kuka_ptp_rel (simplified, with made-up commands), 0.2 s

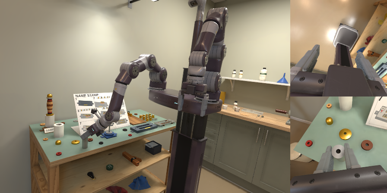R joints -9 61 38 65 -98 44 -21, 538 -268 935, 39 -64 -67, -85 -52 0, 29. L joints 11 -7 19 136 0 33 0, 275 232 1192, -1 0 -100, 20 -98 0, 94. Torso joints 897. Base. Camera 915 606 1363, -68 -72 -18, -74 67 10

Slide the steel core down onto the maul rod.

R: PTP_REL {A1 0.36, A2 -4.25, A3 0.72, A4 3.29, A5 0.48, A6 -0.17, A7 -0.42}
R: GRIP(19.3)
L: PTP_REL {A1 0.08, A2 -0.15, A3 0.01, A4 0.16, A5 0.02, A6 -0.05, A7 -0.10}
